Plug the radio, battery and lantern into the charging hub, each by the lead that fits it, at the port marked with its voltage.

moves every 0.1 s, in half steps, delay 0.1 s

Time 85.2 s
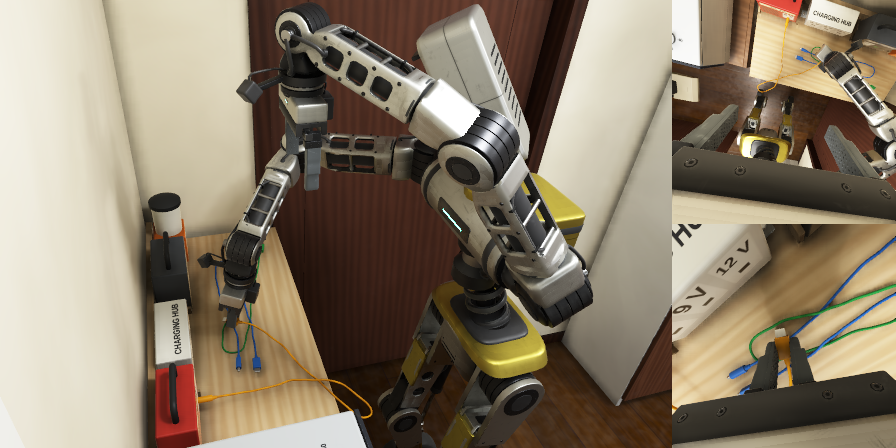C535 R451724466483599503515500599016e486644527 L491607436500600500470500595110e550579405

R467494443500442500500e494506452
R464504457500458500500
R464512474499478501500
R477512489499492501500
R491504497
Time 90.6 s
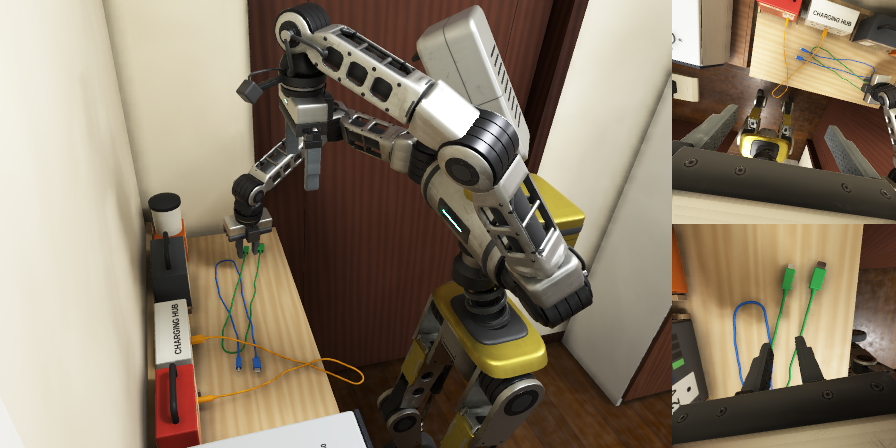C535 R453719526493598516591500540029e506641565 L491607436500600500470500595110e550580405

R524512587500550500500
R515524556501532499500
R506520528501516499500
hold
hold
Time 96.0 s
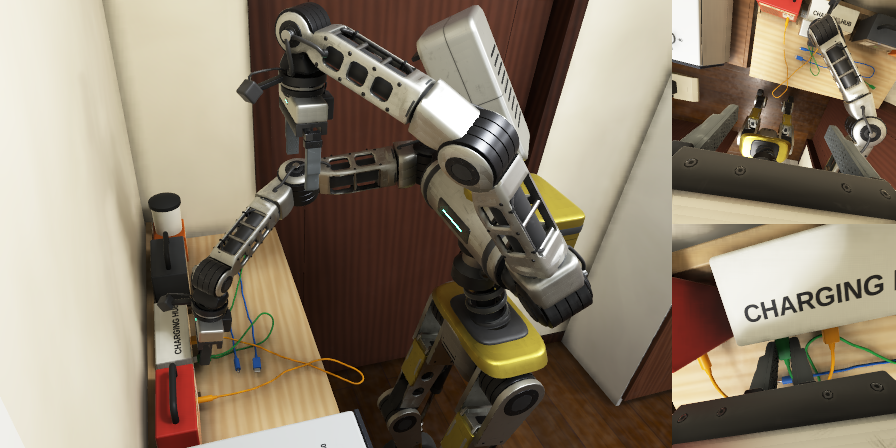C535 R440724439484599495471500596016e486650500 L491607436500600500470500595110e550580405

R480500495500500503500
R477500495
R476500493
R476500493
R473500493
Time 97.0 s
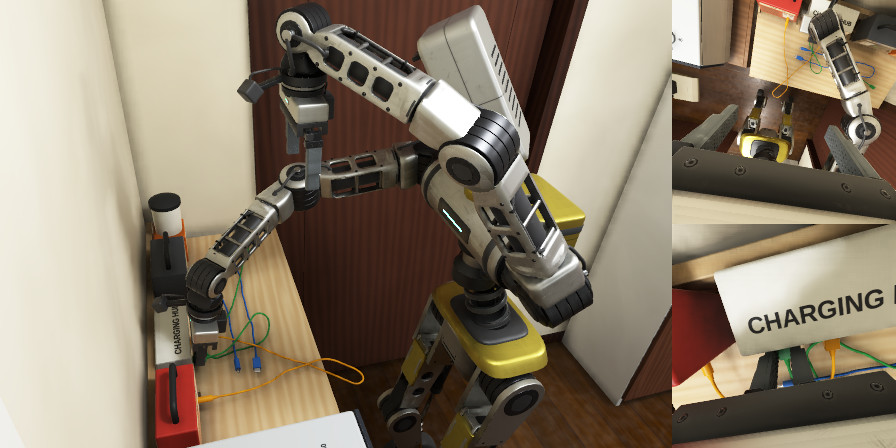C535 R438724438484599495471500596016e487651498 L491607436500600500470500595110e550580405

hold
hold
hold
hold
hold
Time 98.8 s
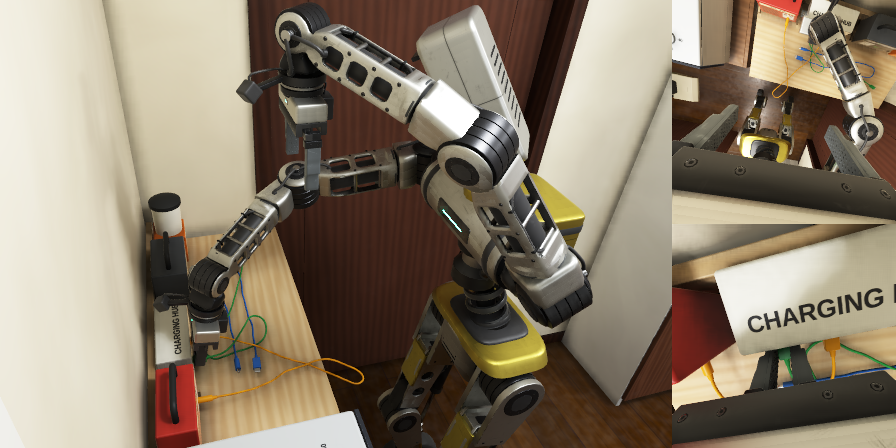C535 R438724438483598495471500596016e487651499 L491607436500600500470500595110e550580405

hold
hold
R501488504500502500500
R506466511501506499500
R509462537500518500500
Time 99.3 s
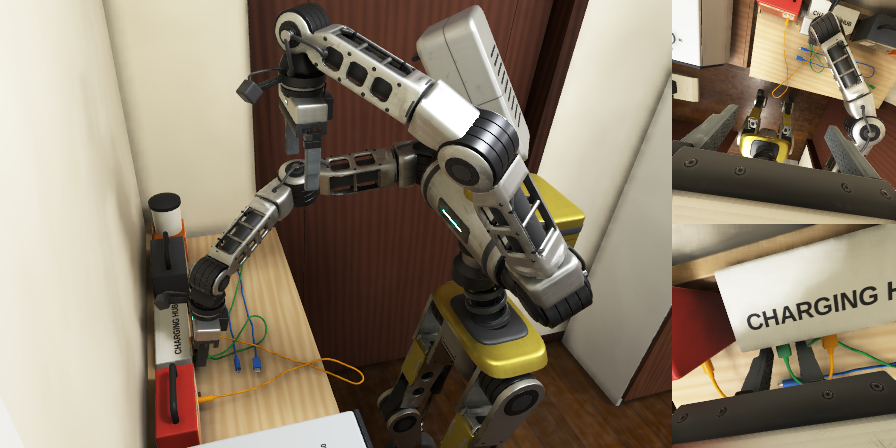C535 R438722439483598495472500596029e486651500 L491607436500600500470500595110e550580405

R508480572500538503500
R507498602499552504496
R507502610500556506500e503484592
R509502614501558504500e510478588
R509502614501558504500
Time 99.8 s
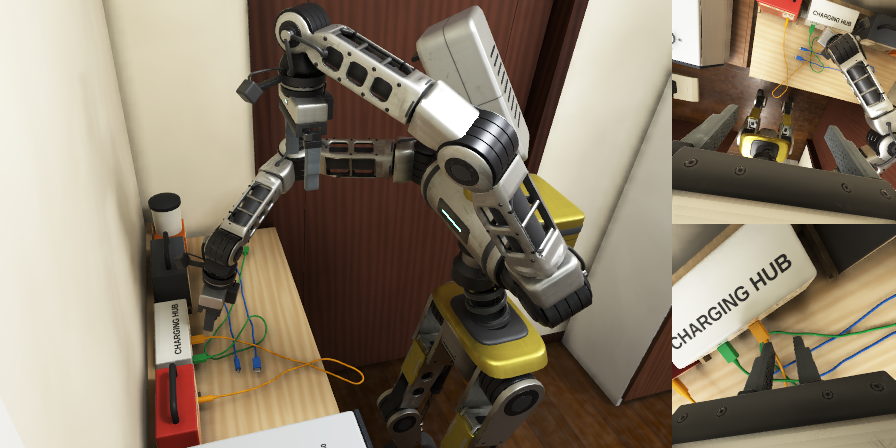C535 R440719459479598501507500600025e485645519 L491607436500600500470500595110e550580406

R509502614501558504500
R509504614504560504500
R509502614504560504500
R512500614504558504500e526492565
R512502614504558504500e528492558
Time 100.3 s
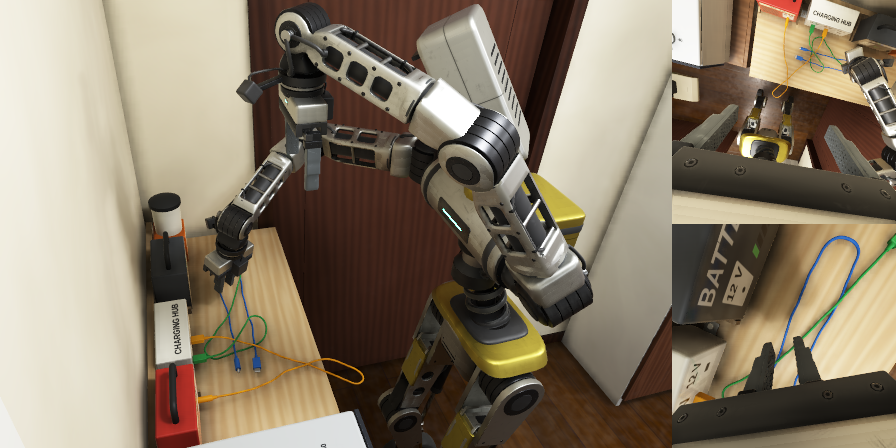C535 R443719494479596516563500578025e490643540 L491607436500600500470500595110e550579405

R512500614503558503500e531496558
R512502614504558501500e532496553
R513502613506558503500
R512500612506558503500
R514502612506558500500
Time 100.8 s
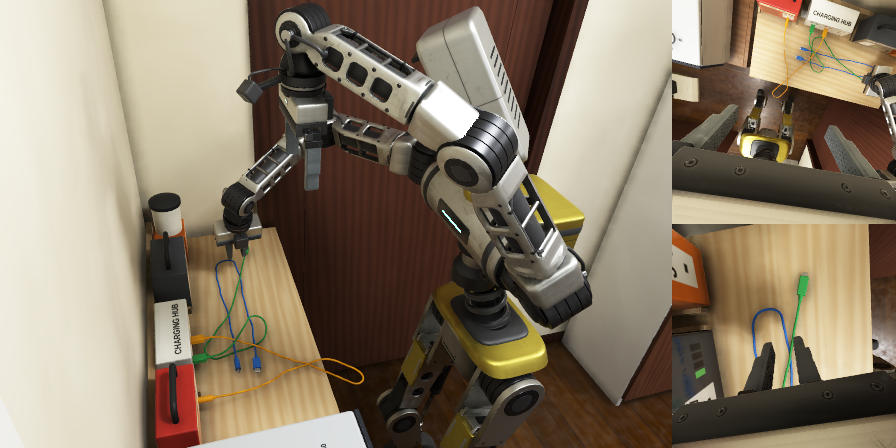C535 R445719525489595529594501533025e498642556 L491607436500600500470500595110e550580406

R511508595506548500500
R508520564506532500500
R503522534503518500500
R502512513
hold
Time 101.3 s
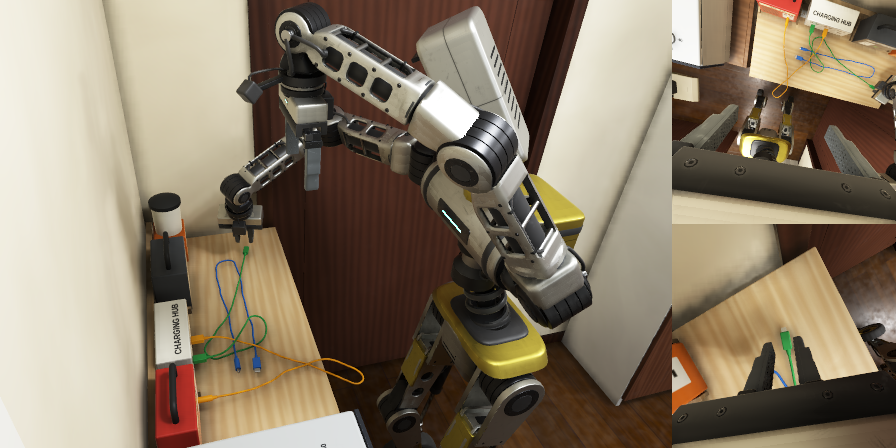C535 R447723543500594534600500501025e503644562 L491607436500600500470500595110e550580406

hold
R500500500500500500500
R500512500
R500534500500502500500
R500546500e488510486
R501542501
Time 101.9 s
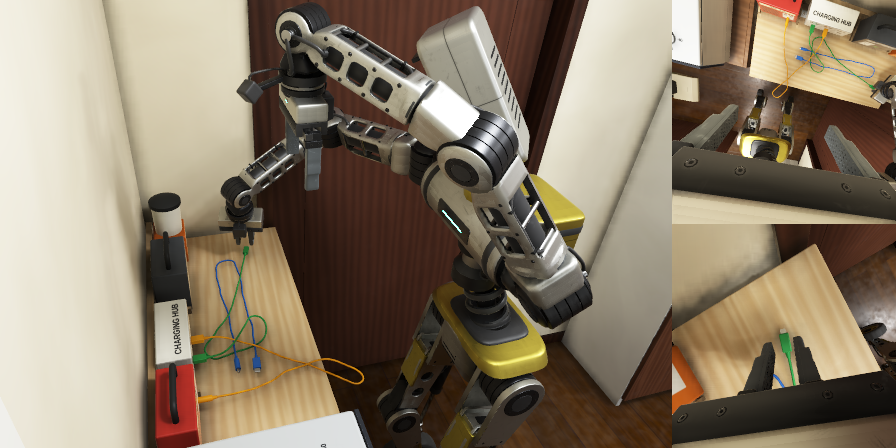C535 R448726543500594534600500500025e503646561 L491607436500600500470500595110e550580406

R500526500
hold
hold
R501500499500500500475
hold
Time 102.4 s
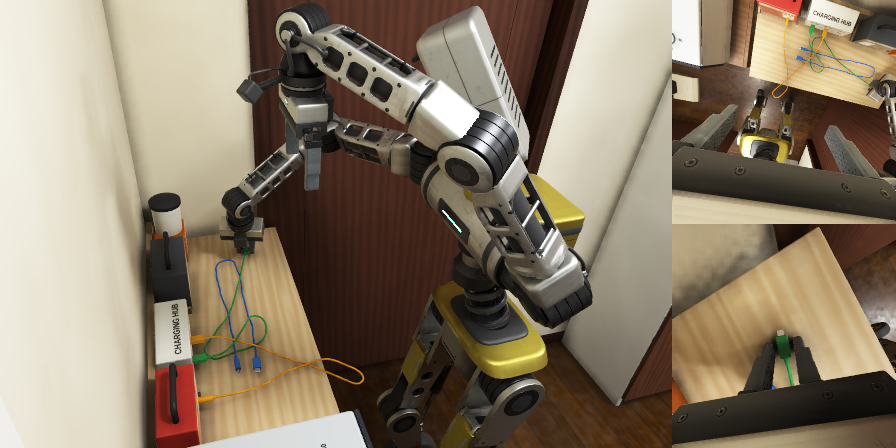C535 R448732544500594534600500500025e501647559 L491607436500600500470500595110e550580406

R500500500
hold
hold
hold
R494478500500492500500
R489458500500482500500
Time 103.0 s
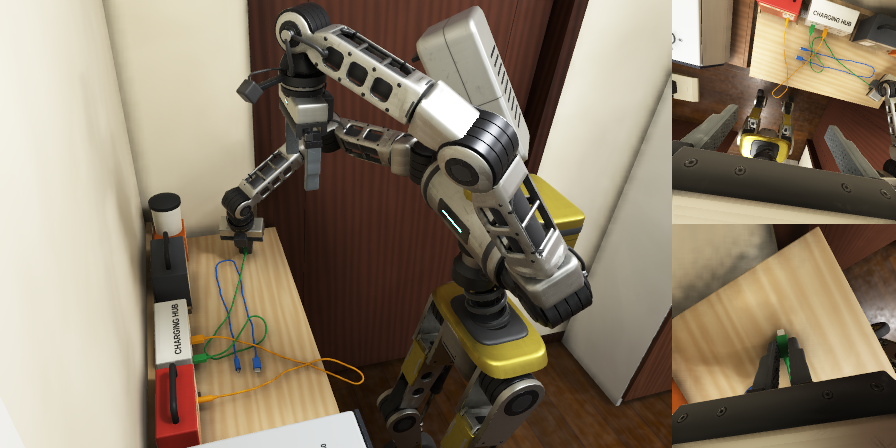C535 R448732544500594534600500499013e501647559 L491607436500600500470500595110e550580406

R479466502500464500500
R470484502500446500500
R466492503500436500500
R465492502500434500500
R465494499500434500500e510492510
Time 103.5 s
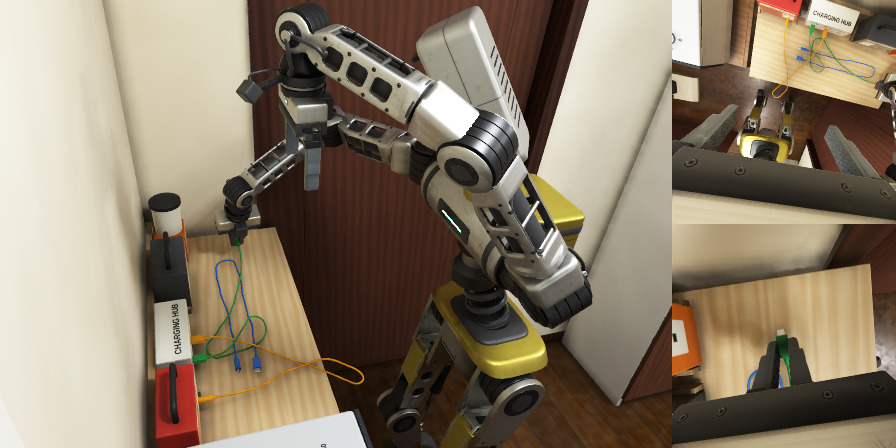C535 R441726544485594531590500543013e504645562 L491607436500600500470500595110e550580406

R465494499500434500500e510490510
R466494501500434500500
R465494499500434500500
R465492499500434500500
R467492499500434500500
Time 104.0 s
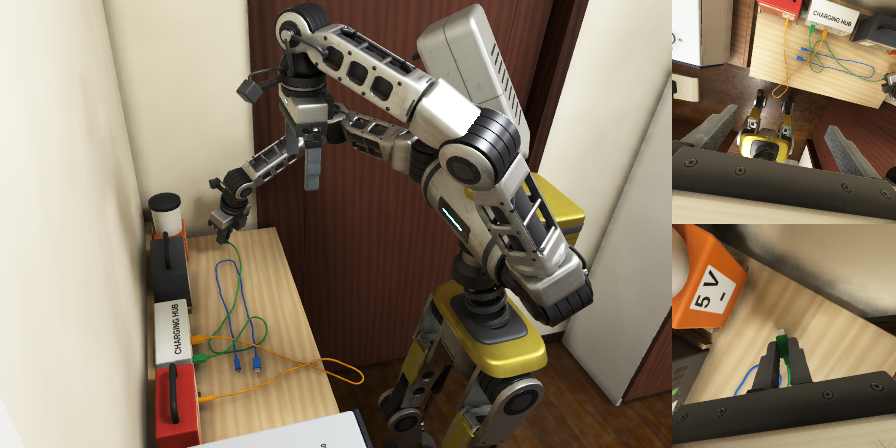C535 R431724543470594517548500588013e506644565 L491607436500600500470500595110e550579405

R469492498500434500500
R469494498500432500500
R469494498500432500500
R469496498500438500500
R465504493500454500500e476508473
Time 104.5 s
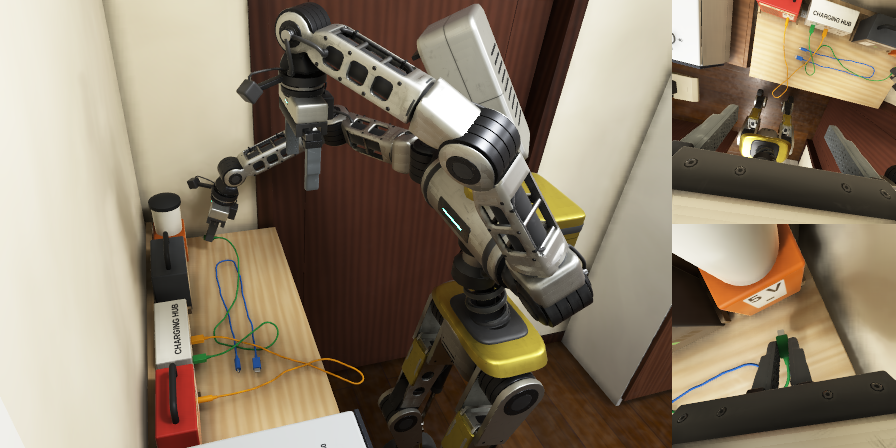C535 R422722543466594496488500599013e506645565 L491607436500600500470500595110e550579405

R463512489501472501500
R476510493501488501500
R493504499
hold
hold
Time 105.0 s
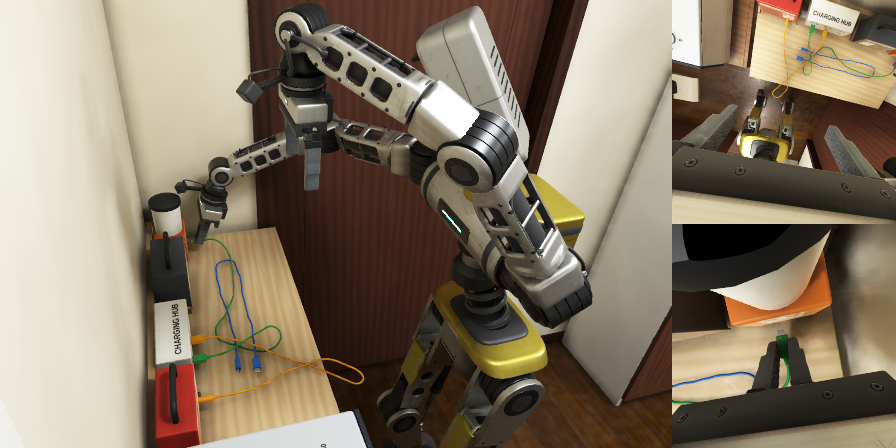C535 R416724541467594490471500596013e501647559 L491607436500600500470500595110e550580406

R493502504
R485502507
R485502504
R486500500
R489500497
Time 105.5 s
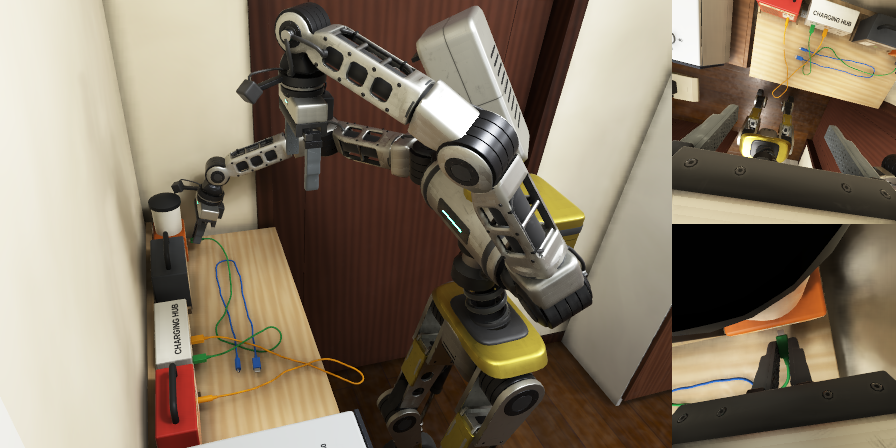C535 R414724542467594490471500596013e500648557 L491607436500600500470500595110e550580406

R490500496
R484502496
R480502495
R479502493
R477502492
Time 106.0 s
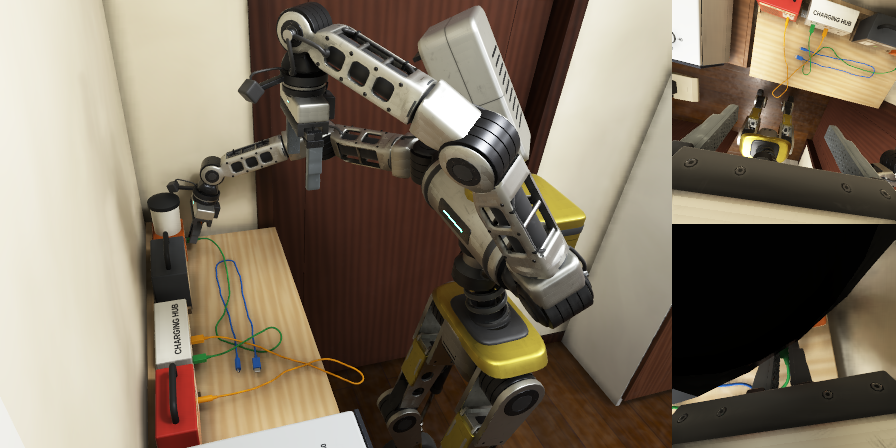C535 R411724542468594490471500596013e497650553 L491607436500600500470500595110e550580406

R476502490
R473502491
hold
R477502492
R490502496
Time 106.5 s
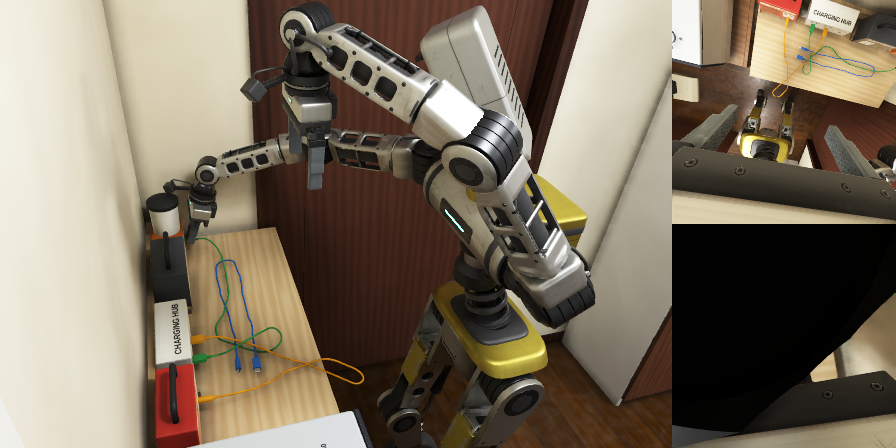C535 R410724542470595491471500596013e495651549 L492606436500600500470500595110e550580406

R503502500
R506502500
hold
hold
R500500500500500500500
hold
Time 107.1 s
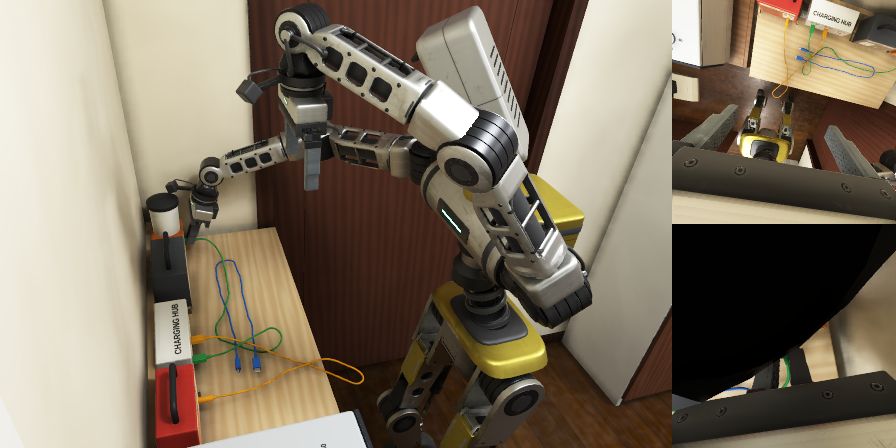C535 R410724542466594490471500596013e497650553 L491607436500600500470500595110e550580406

hold
hold
R501500501500500500513
hold
R503498500
R510482493500496497500
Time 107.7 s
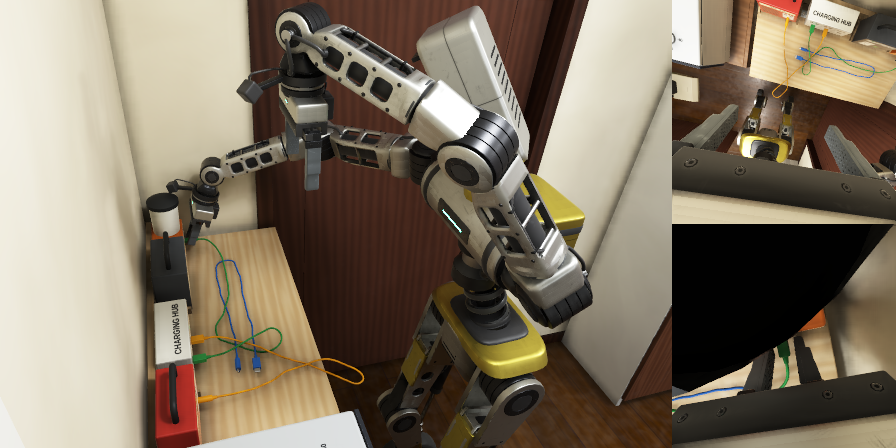C535 R411724542466594490471500596026e497650553 L491607436500600500470500595110e550580406

R522464483500490497500
R537468453500478497500
R548488419501466496503
R555500397503458494500
R556502390503456494500e499490499
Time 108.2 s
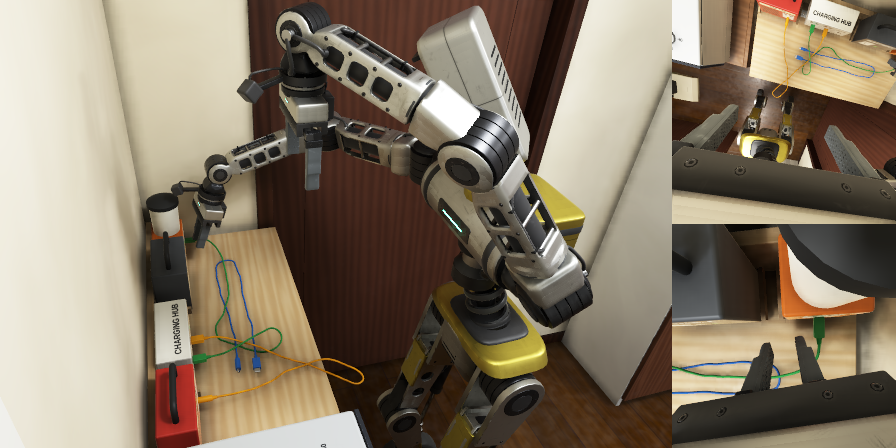C535 R420718529472595485453500588029e501646559 L491607436500600500470500595110e550580406

R558502392504454496500e490490490
R558502392504454496500e486494483
R558502392503454494500e483500478
R558502392501454496500e480498472 Le501494496
R559504393503454497500e477496466
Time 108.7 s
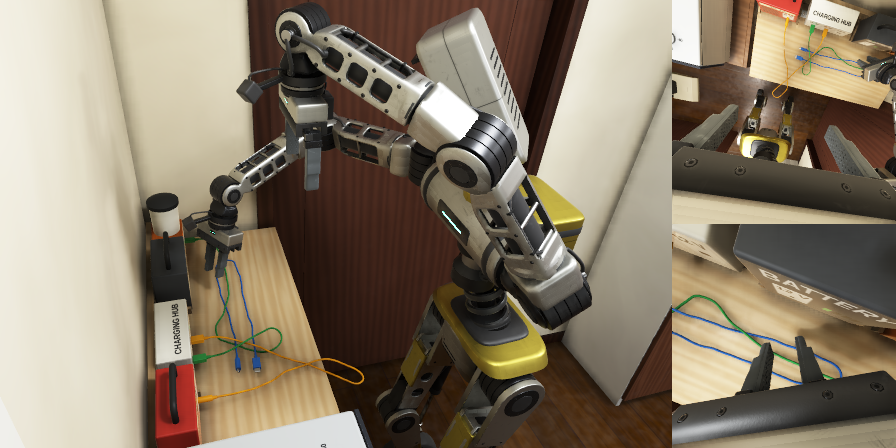C535 R436719499484596479420500560029e498644556 L491607436500600500470500595110e550581406

R559502393506456497500
R558502394506456497500
R556500393503454497500
R558502394504454499500
R558502394504454499500e471500424
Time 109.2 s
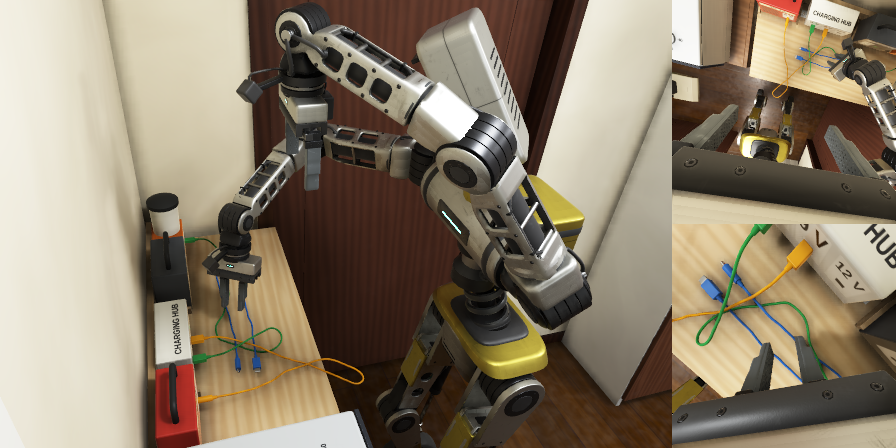C535 R452719470495597478402500521029e491645543 L491607436500600500470500595110e549581406

R555502394504456499500e475498420
R555502397506456500500e477500411
R545512419504464501500
R527522446503478500500
R514520474500490500500
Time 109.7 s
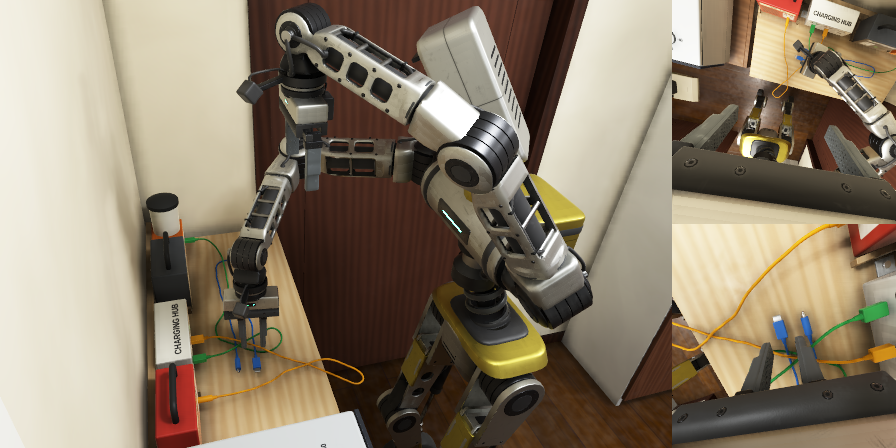C535 R466721445503598483401500484029e485645522 L491607436500600500470500595110e550580406

R506510491500496500500
hold
hold
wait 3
R497498500
hold
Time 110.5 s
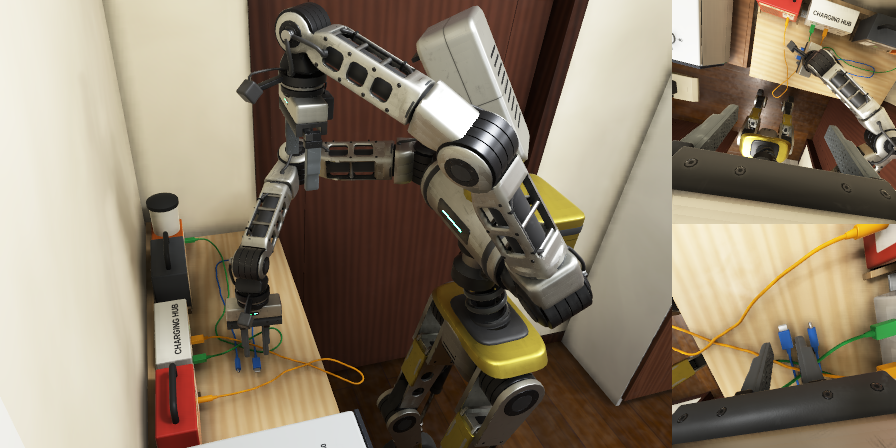C535 R467723443504599483402500481029e485647518 L491607436500600500470500595110e550580406

hold
hold
R500524500
R499546499500498500500
R500548500
R500534500
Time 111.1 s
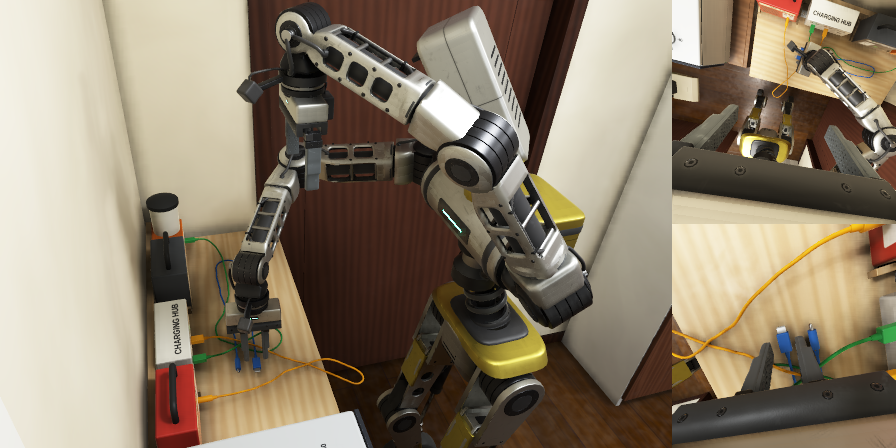C535 R467728443504599483402500480029e485650517 L491607436500600500470500595110e550580406

R500518500
R500506500
hold
R500500500500500500471
hold
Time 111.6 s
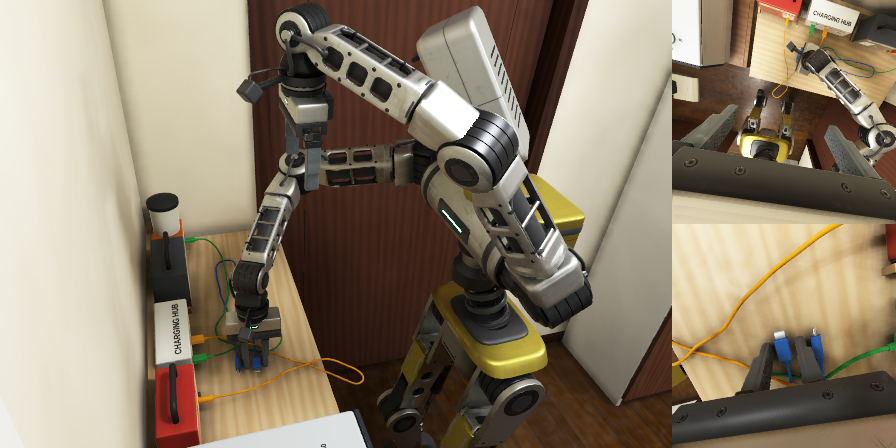C535 R467733443504599483402500480029e486653516 L491607436500600500470500595110e550580406

hold
hold
hold
hold
hold
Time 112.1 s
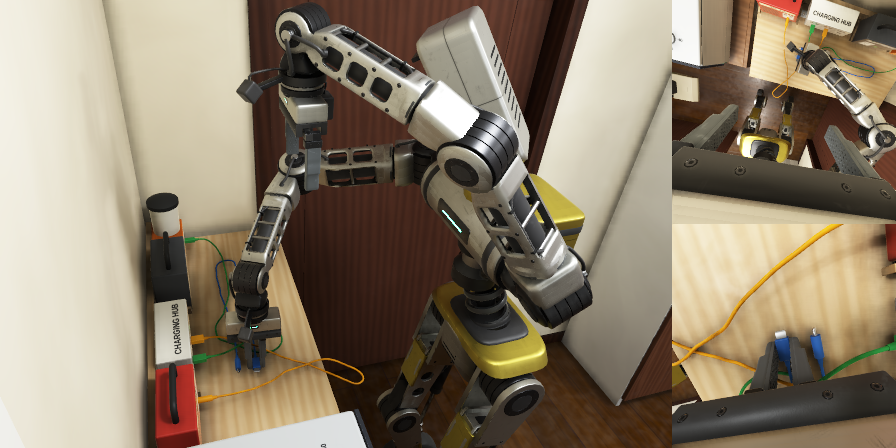C535 R467733443504599483402500480016e486653516 L491607436500600500470500595110e550580406

hold
hold
R494476506500508500500
R486454512500520500500
R472454523500540500500e499466527
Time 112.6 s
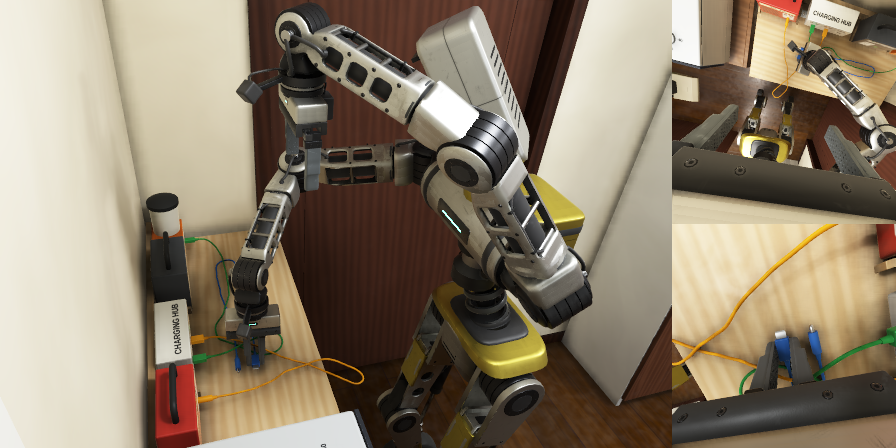C535 R466729444503599483401500484016e485652517 L491607436500600500470500595110e550580406

R462466533500560500500e500472528
R455472537500568500500e502478527
R454474539500570500500e503482525
R455476540500572500500e503480523
R455478540500572500500
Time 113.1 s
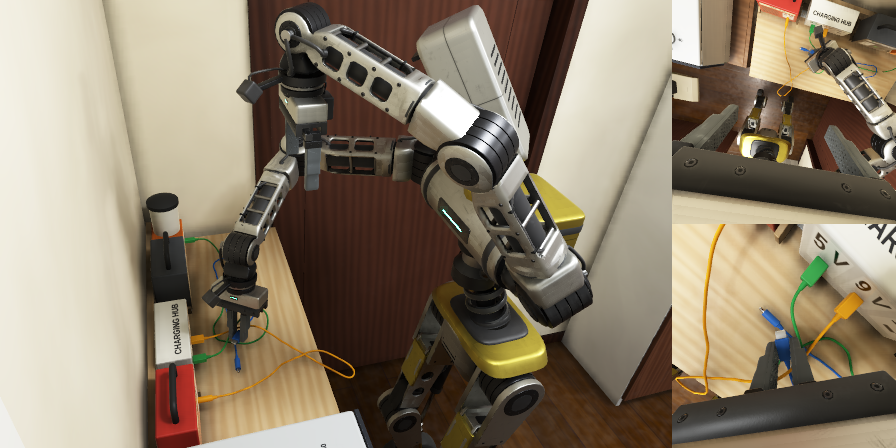C535 R455721453493598484409500541016e486645524 L491607436500600500470500595110e550580405

R454488542500570500500
R454498542500570500500
R455508540500570500500
R455518537501568501500
R455526523501550501500
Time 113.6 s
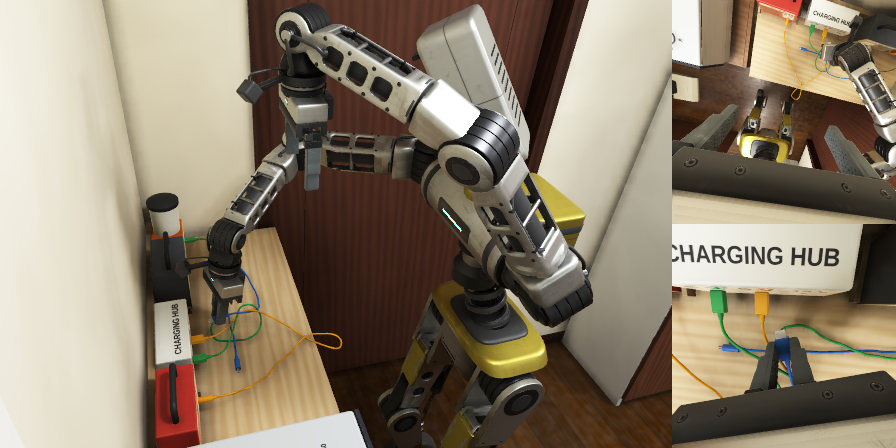C535 R443719464485598491453500588016e486643528 L491607436500600500470500595110e550579405

R458528509500528500500e494512469
R475518500500512500500e495504476
Re500500494
hold
hold
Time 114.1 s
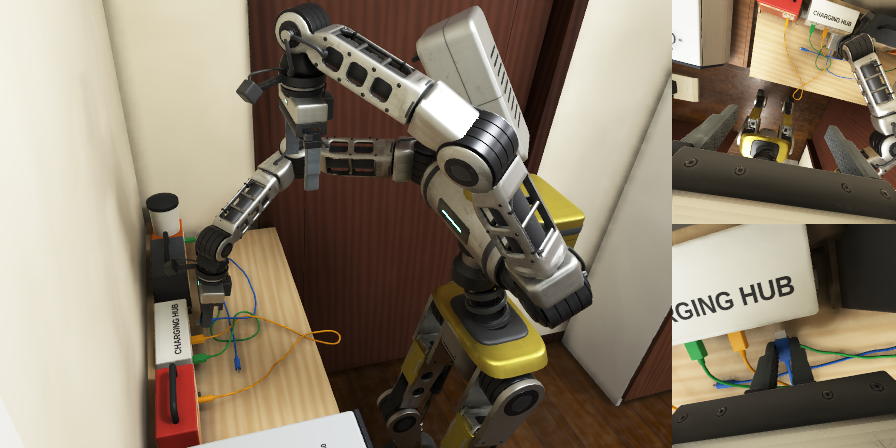C535 R436724466483598495471500596016e485646523 L491607436500600500470500595110e550580406

hold
R490502502
R483502503
R484500499
R489500497
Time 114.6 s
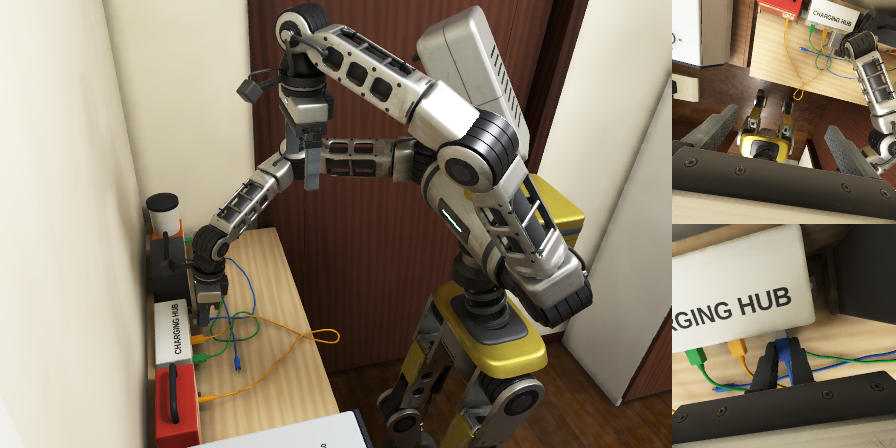C535 R433724466483598495471500596016e485646522 L491607436500600500470500595110e550580405

R489500497
R489500497
R487500496
R483500495
R479500493
